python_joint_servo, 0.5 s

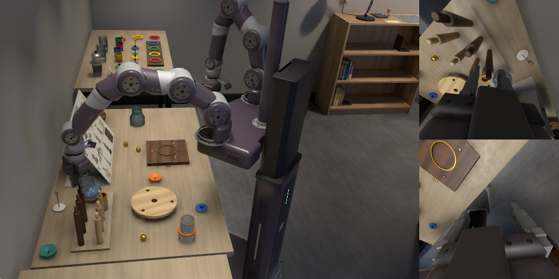R joints 5 11 23 135 0 10 -9, 292 -208 242, 0 0 -100, 6 -100 0, 94. L joints 43 51 16 73 0 40 41, 415 518 178, -1 -1 -100, 99 -10 -1, 42. Torso joints 737. Base. Camera -521 1299 1103, 40 -75 -52, -86 -50 6
right.servo_j([0.089, 0.200, 0.405, 2.364, 0.002, 0.171, -0.151])
right.gripper.move(0.094)
left.servo_j([0.749, 0.894, 0.285, 1.267, 0.002, 0.703, 0.721])
left.gripper.move(0.042)
torso.move(0.737)
base.move(0.000, 0.000, 0.000)

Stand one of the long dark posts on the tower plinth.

right.servo_j([0.089, 0.199, 0.406, 2.366, 0.001, 0.170, -0.150])
left.servo_j([0.752, 0.997, 0.307, 1.210, 0.013, 0.627, 0.709])
left.gripper.move(0.011)
